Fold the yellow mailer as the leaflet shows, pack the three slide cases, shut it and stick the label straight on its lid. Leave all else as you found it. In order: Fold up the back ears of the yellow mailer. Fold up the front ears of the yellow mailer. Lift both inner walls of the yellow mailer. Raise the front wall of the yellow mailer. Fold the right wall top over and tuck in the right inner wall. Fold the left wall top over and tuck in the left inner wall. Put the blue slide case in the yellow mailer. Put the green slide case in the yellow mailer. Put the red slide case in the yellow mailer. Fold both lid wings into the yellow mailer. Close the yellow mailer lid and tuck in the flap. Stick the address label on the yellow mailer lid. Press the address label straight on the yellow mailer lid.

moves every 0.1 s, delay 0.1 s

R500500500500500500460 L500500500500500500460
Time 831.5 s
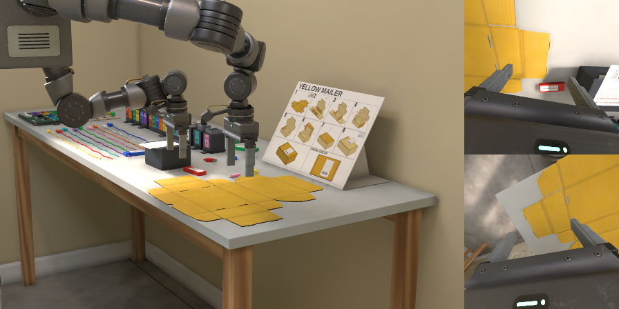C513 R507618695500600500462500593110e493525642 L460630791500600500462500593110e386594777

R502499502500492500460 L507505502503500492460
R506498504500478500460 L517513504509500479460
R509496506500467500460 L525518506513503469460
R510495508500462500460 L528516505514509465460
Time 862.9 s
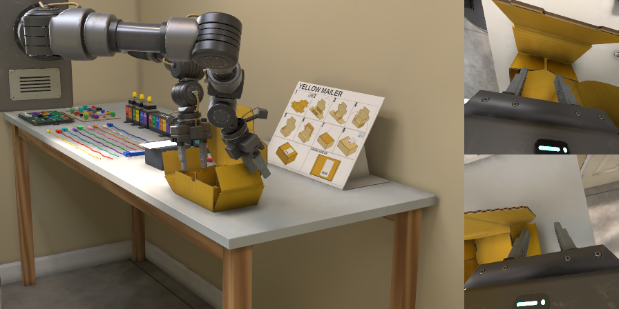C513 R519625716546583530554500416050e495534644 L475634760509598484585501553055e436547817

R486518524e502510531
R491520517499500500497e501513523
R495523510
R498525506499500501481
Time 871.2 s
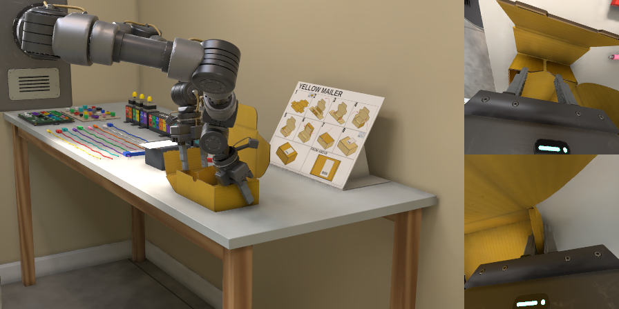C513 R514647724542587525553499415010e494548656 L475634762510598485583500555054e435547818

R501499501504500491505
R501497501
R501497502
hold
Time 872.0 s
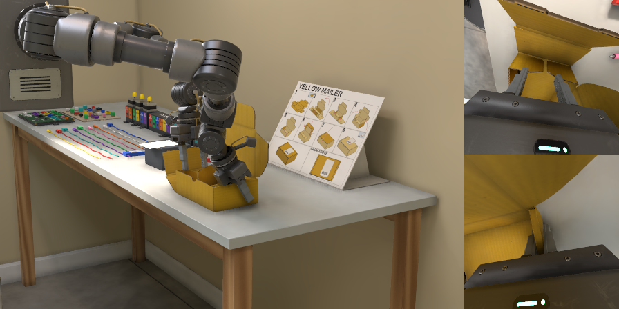C513 R514646723544586527552500415009e494548654 L475634761510598486584499555054e435547818

R502512503
R502515503
hold
R502514502
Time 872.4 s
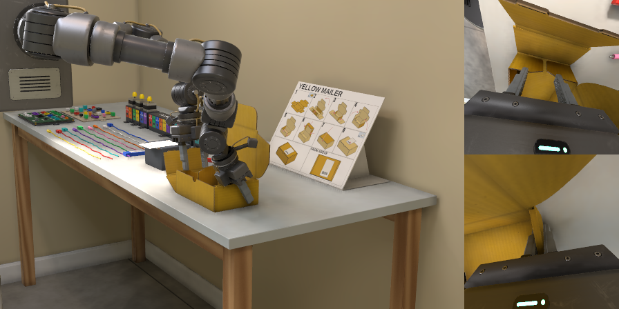C513 R514647723543586526552499415009e494549655 L476634761511598485583499555054e435547818

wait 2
R501515502502499493510
hold
R501516502
R501518502
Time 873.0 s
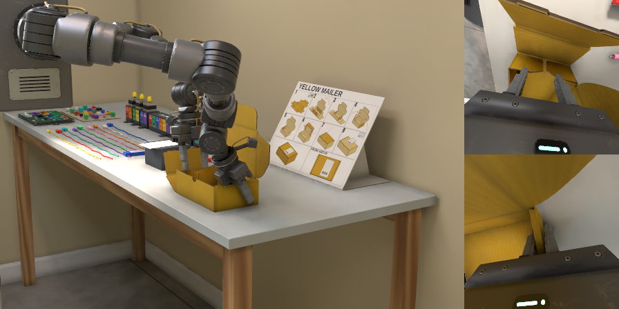C513 R514647723543586526552499415019e494549655 L476634761510598485583499555054e435547818

R501519502
R501520502503499493491
hold
L500509501
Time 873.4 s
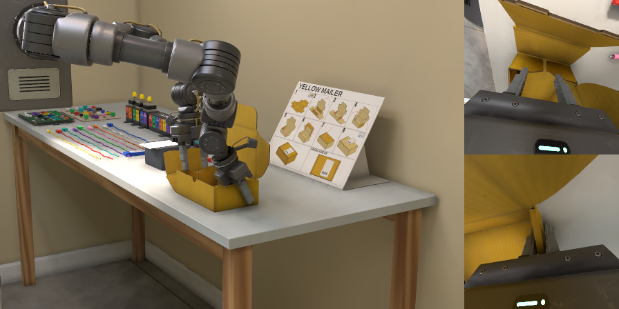C513 R514647723543587525553499415011e494549655 L476634761511598485583499555054e435547818

R502519502504500493497
hold
hold
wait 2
R501513501503499492506e498510499
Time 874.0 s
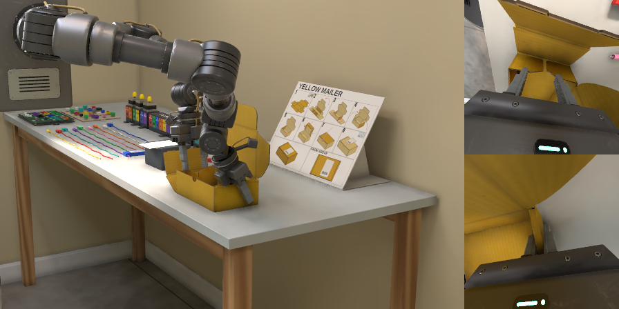C513 R514647723543587526553499415009e494549655 L475634761511598485583499555054e435548818

R501506500503500492500e499505498
R501499500
R501495499 L500509501501501500504
R500494499
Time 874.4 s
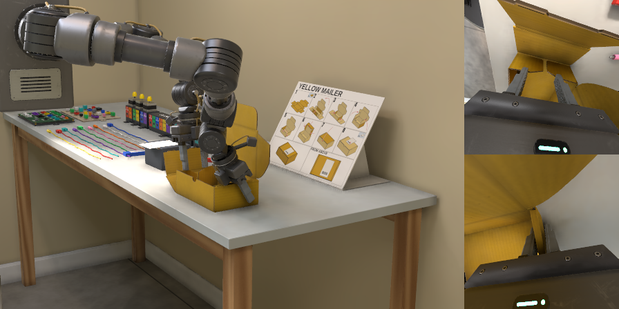C513 R514645723545585527553498415015e494547654 L476634761510598485584500555054e435547818

R501495500 L500509501501500500500
hold
hold
R502501500
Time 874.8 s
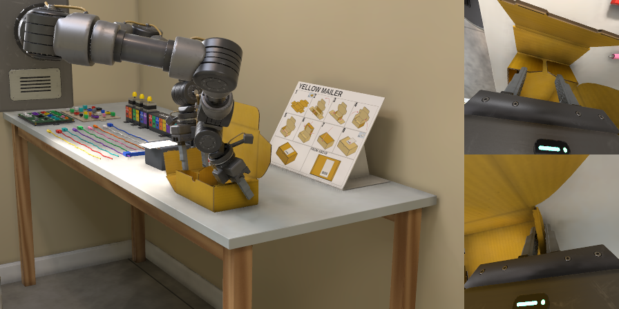C513 R514643723548583528553498415015e494547653 L476634761510598485584499555057e435547818

hold
hold
R502505499 L499509500
R501509499
R501510499
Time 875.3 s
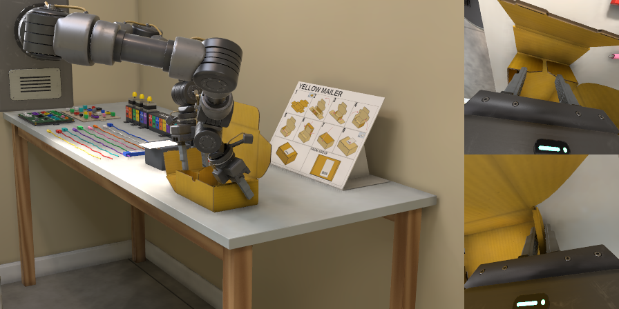C513 R514644723549583528552498415015e494548653 L476634761510598485584499555058e435547818

R501509500
R501508500500500500495 L499510500
hold
hold
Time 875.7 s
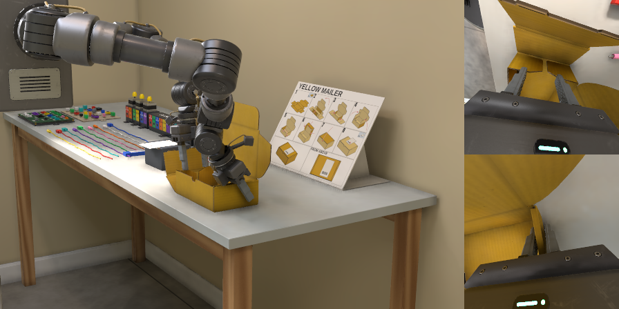C513 R514645723547584527552498415015e494548653 L476634761511598485584499555058e435547818

hold
hold
hold
hold
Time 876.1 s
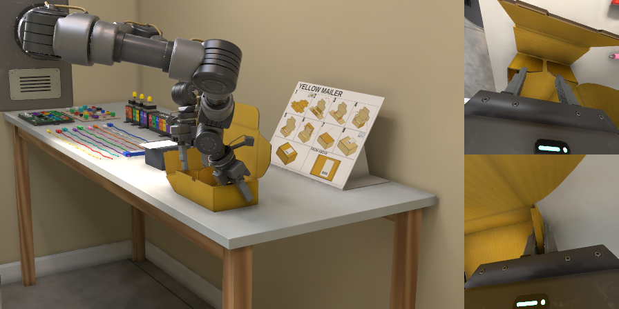C513 R513645723547584527553499415010e494548653 L476634761510598485584500555058e435547818

R502507500
R502509500
R502513499
R502517499
R502520499
R503522499
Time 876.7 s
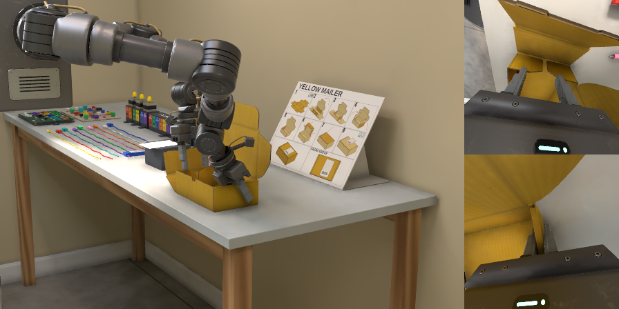C513 R513646723546585527553499415011e494549654 L475634761511598485583499555058e435547818

R503524500
R503525500
R504526500
L500510500
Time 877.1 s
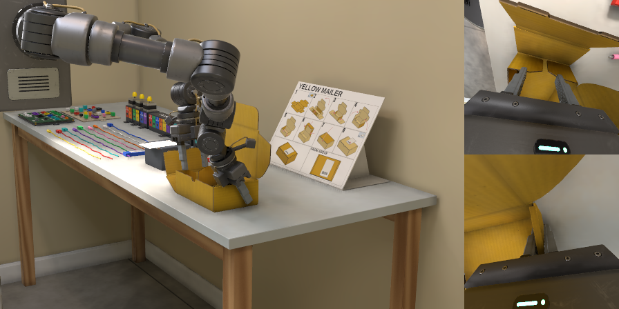C513 R513647723543587526553499415011e494549654 L475634761511598485583499555058e435547818

R505525501
hold
R505524501
hold
